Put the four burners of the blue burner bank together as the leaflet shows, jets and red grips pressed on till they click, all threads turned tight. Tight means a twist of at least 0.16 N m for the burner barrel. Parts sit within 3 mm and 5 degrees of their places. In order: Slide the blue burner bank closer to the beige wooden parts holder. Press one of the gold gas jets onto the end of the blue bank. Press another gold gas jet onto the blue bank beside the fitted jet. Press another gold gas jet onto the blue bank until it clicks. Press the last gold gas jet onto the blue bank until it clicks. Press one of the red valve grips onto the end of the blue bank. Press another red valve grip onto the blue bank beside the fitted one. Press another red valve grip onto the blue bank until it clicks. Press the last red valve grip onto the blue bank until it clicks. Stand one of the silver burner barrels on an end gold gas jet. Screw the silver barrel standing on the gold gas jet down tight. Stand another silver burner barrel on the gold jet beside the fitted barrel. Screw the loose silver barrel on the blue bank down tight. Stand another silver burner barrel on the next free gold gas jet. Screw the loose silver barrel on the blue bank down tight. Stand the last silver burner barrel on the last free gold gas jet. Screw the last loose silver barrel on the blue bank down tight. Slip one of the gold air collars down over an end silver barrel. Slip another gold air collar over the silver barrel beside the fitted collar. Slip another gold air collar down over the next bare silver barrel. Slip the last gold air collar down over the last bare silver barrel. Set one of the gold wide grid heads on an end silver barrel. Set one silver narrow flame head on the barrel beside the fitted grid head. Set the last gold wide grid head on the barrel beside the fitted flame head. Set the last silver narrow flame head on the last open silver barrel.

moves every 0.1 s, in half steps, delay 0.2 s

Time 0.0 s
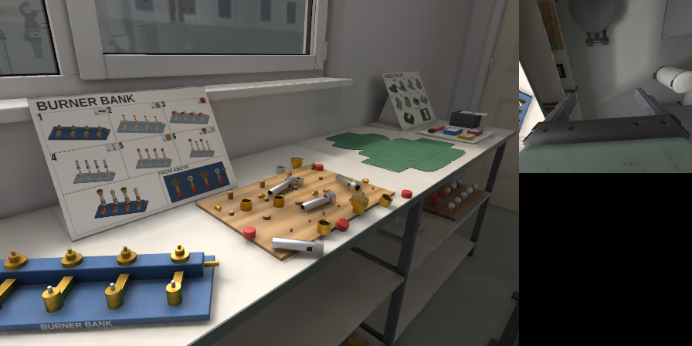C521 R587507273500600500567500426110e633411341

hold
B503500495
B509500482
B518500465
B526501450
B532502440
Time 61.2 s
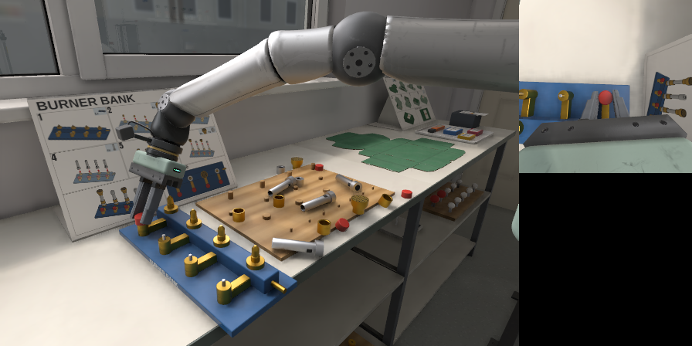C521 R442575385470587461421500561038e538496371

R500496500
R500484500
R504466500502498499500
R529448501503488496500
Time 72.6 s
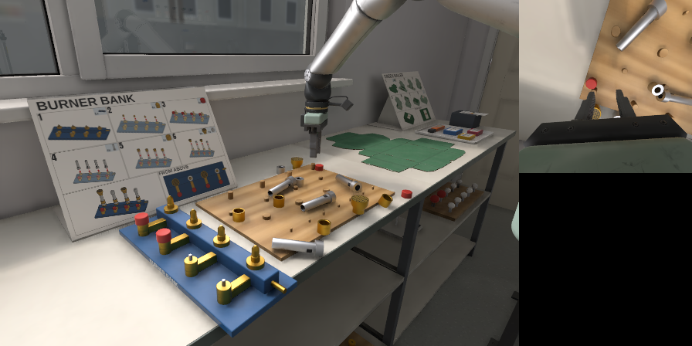C521 R546572481502600499466499406038e576465413

R502516504502498499500
hold
R500500500
hold
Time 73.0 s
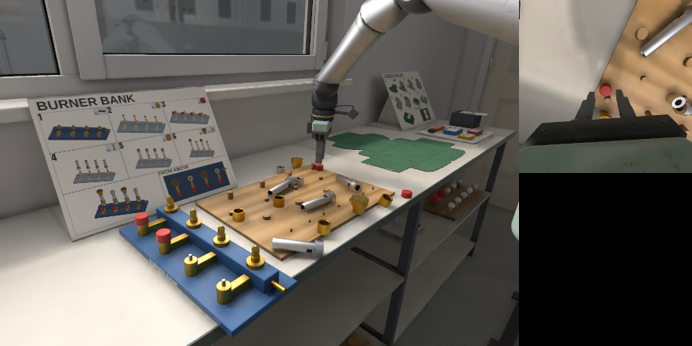C521 R549577484500600500470500405038e577467415

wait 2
R499508498
R499518498
R499526498
R499526498
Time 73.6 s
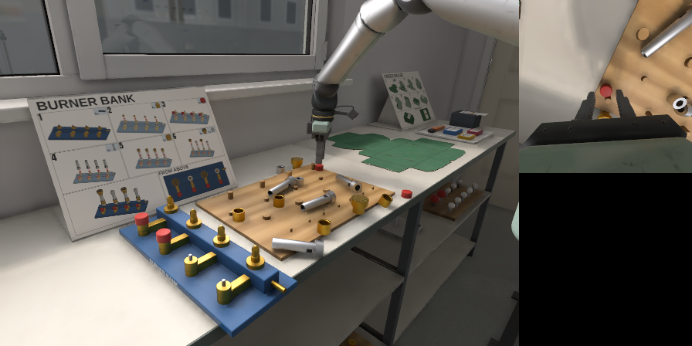C521 R549578484500600500470500405038e576468415

R500520500
R500514500
hold
R500502500
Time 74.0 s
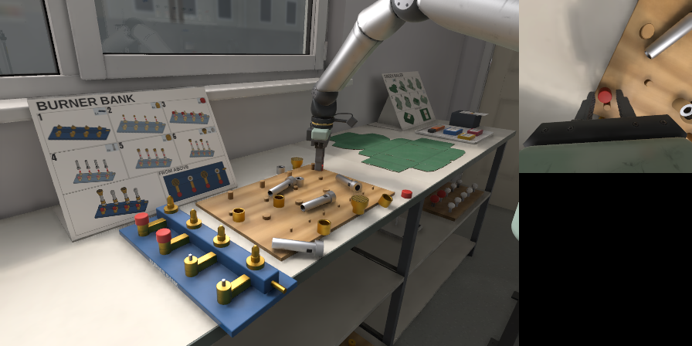C521 R549583484500600500470500405038e576471416

hold
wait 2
R500500500500500500462
hold
hold
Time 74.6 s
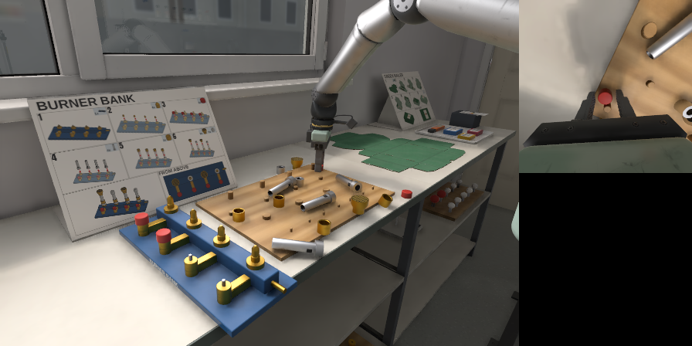C521 R549584484500600500470500405038e576471417

hold
R499490498
R498474496e495484489
R490452483
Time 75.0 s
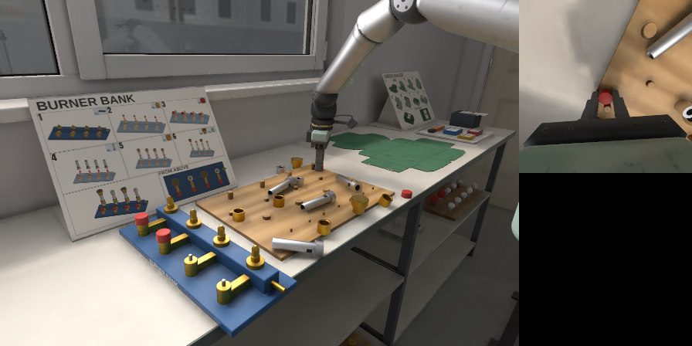C521 R549584484500600500470500405025e576471416

R473434457
R458430431
R449442411
R443456403
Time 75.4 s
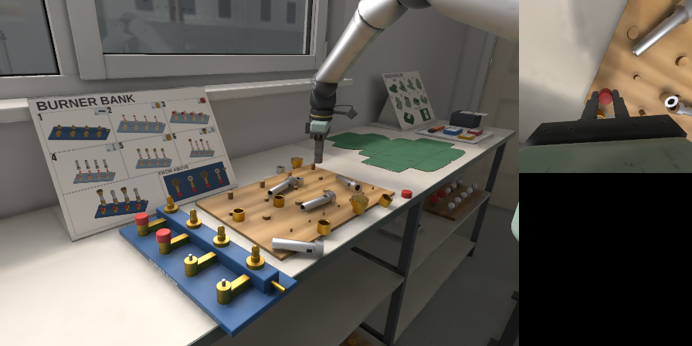C521 R545572477500600500470500405025e573459407

R441464399
R440470398
R440476398499500503500
R438482397
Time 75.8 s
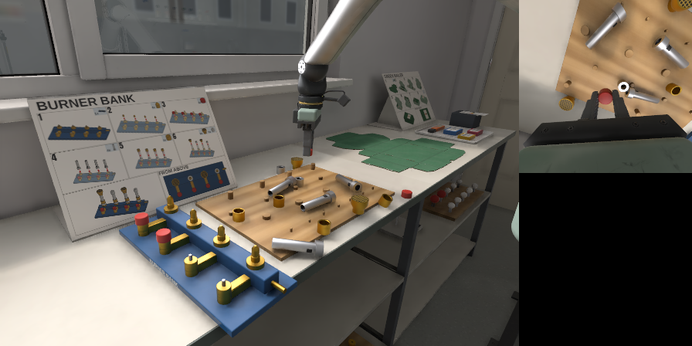C521 R532562456500600500470500405025e568447392

R437486395500500500500
R439488394
R440490396
R438492397
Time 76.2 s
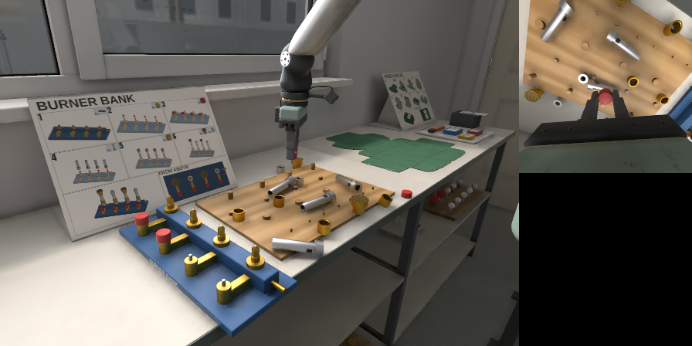C521 R518558432499600501469500405025e564442377

R437496395
R438498392
R438500392499500503500
R437502395
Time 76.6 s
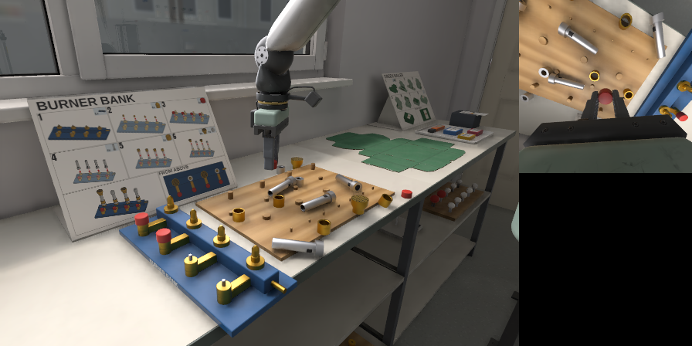C521 R504557409499600501469500405025e559441364

R438504397
R439508394
R439512394
R438518397
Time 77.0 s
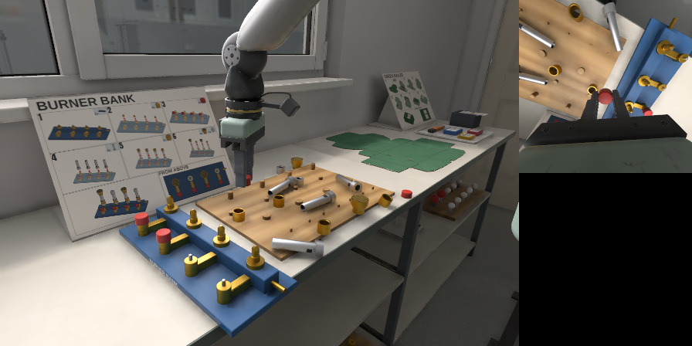C521 R490558385499600500469500405025e554444351

R439524400e470542441
R451536415e472546449
R465550439e475544470
R481550469e479536488
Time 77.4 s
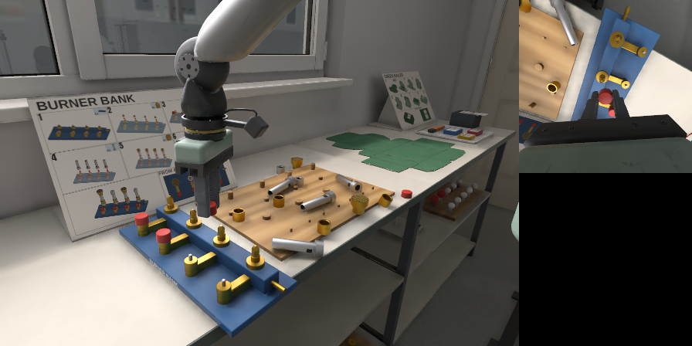C521 R477562362499600500469500405025e548453339

R492538488
R498520496
R500508500
hold
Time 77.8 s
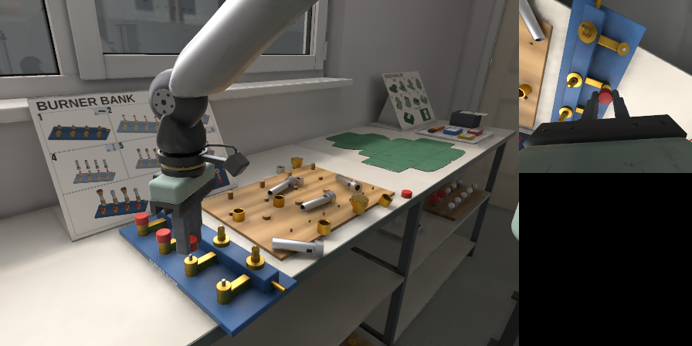C521 R473572356498600500469500405025e544459338

hold
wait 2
R501504502
R501508502
R500514500
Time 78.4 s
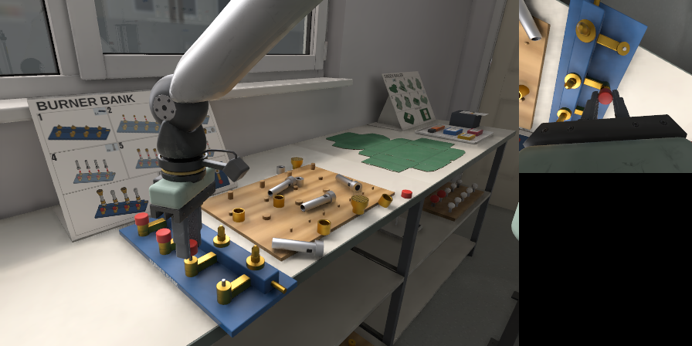C521 R473572356498600500469500405025e544459338

R500518500
R500522500
R500524500
R501526502
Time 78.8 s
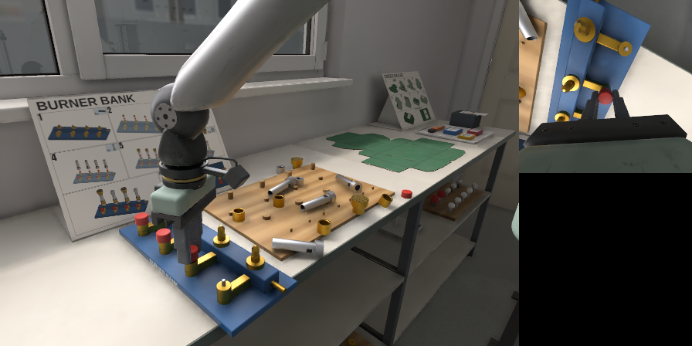C521 R473576356498600500469499405025e543461338

R501534502
R501534502
R501534502
hold
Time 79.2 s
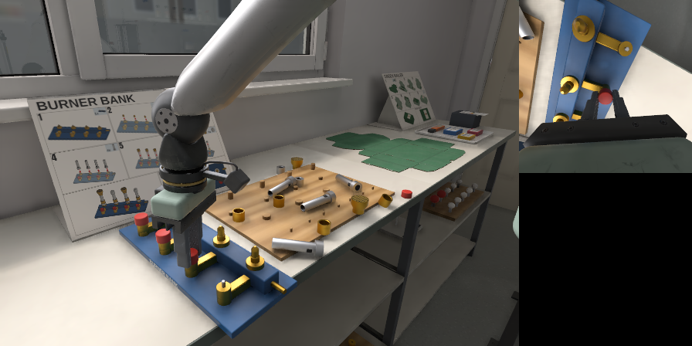C521 R473576356498600500470500405025e543462338

hold
R501516502500500500500
R500504500500500500513
R500500500
hold
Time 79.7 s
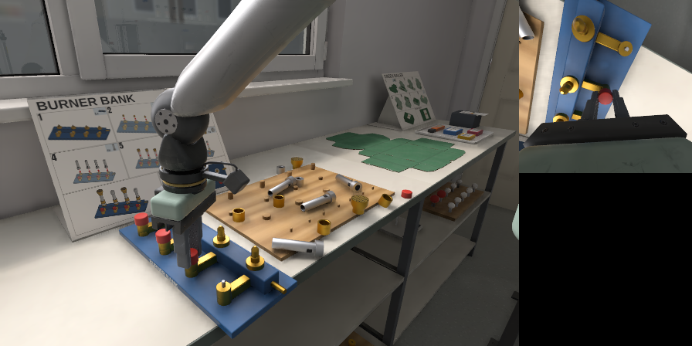C521 R473577356498600500469500405038e543462338

hold
R500496500
R500482500
R503464501
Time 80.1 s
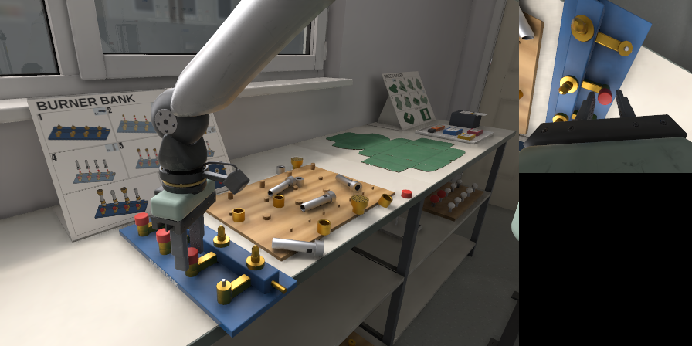C521 R473576356498600500469500405038e543461338

R517444512
R536436525499498498500
R568456545498498496500
R591482561499496494503
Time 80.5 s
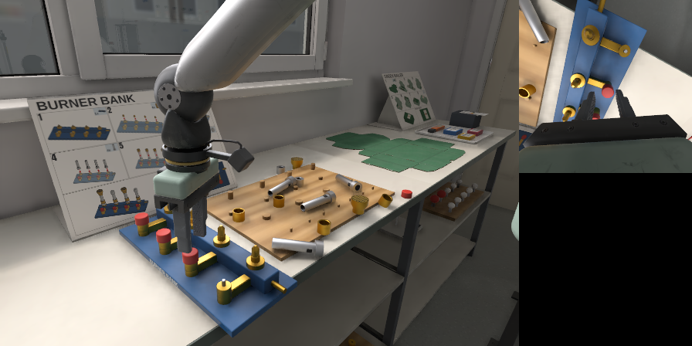C521 R477565359498600500470500405038e548452339

R601494569498496492500
R603496568498496492500
R605498567499496494500
R605500567499496494500
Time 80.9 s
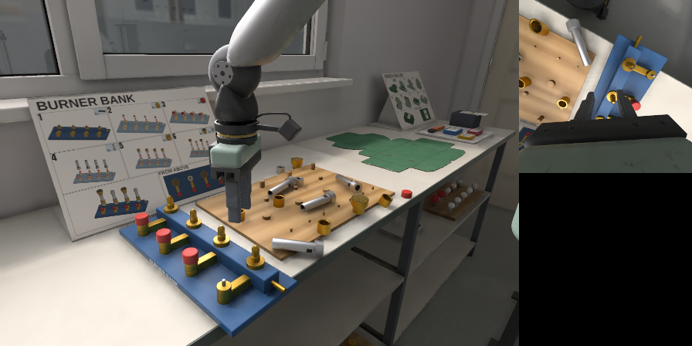C521 R499562373503600499473500404041e557441347

R604502570498496492500
R603502568498496492500
R603502568499496494500
R603504568499496494500
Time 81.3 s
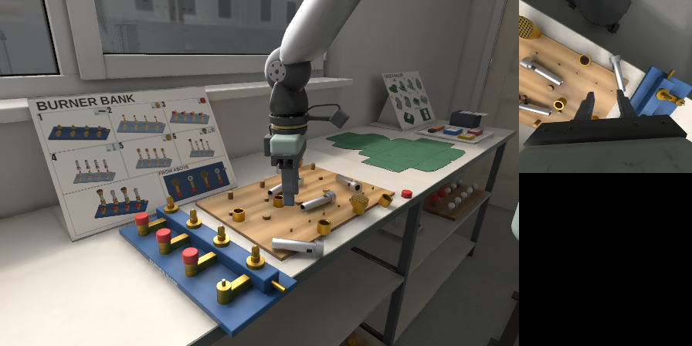C521 R522563388508600498476500403041e565434357

R603506568498496492500
R603506568498496492500
R603506568499496494500
R603508568499496494500
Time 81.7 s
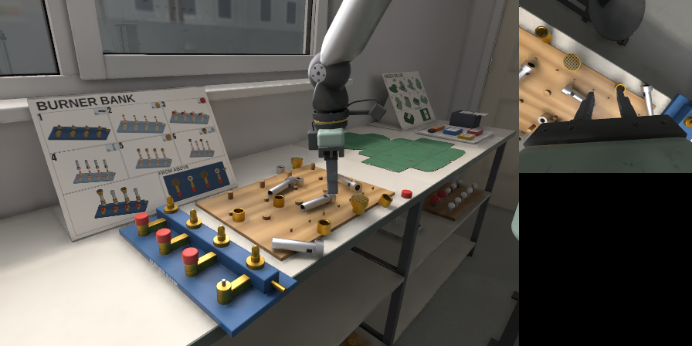C521 R545564403513599497479500402041e571430367

R603510568499496494500
R603512568499496494500
R603516568498496492500
R601518567499496494500e515518550
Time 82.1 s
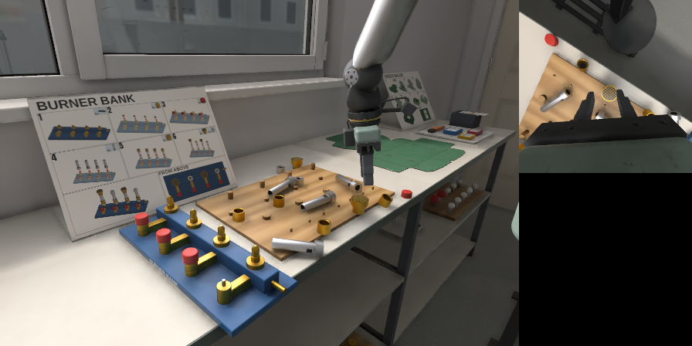C521 R569566419517598497482500402041e578430379

R601522567499496494500e517522554
R597526565501496493500e519524559
R581534554502496495500
R561538540500498496500
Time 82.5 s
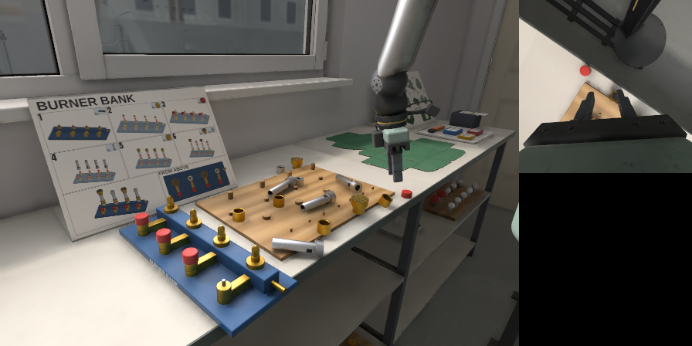C521 R591571434522597496485500401041e582435391

R535534523
R513526509
R501514502
R498504501
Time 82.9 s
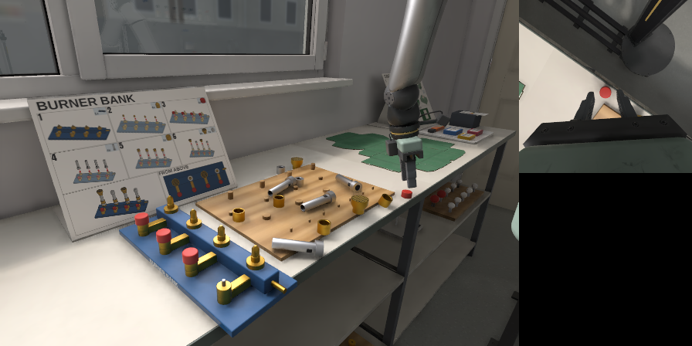C521 R600578439524597496486500401041e584441400

hold
hold
hold
R499510498
R501520497
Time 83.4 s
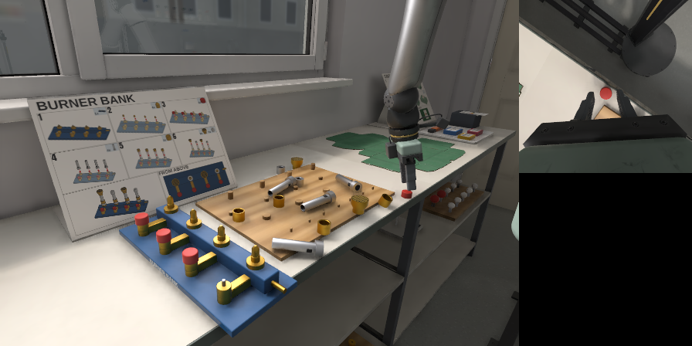C521 R600579439524597497486500401041e583441400

R500524500
R501524502
R500522500
R500514500
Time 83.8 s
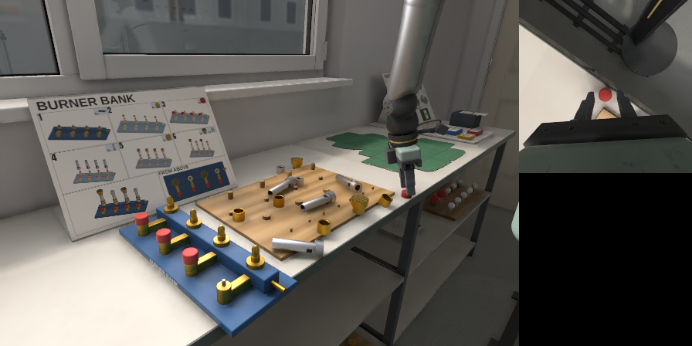C521 R600584439524597497486500401041e582445403

R500506500
hold
hold
hold
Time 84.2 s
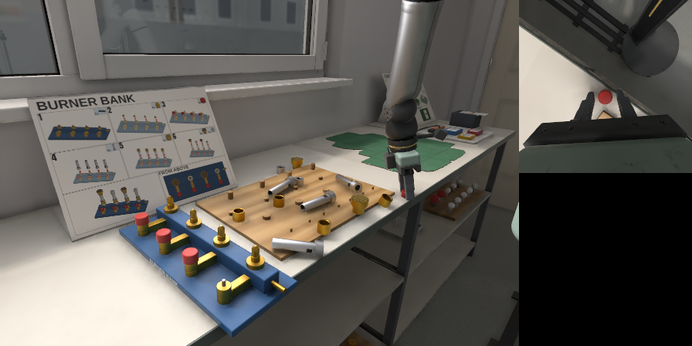C521 R600585439524597497486500401041e582446404

hold
R500500500500500500460
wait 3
R497492499
R497474499
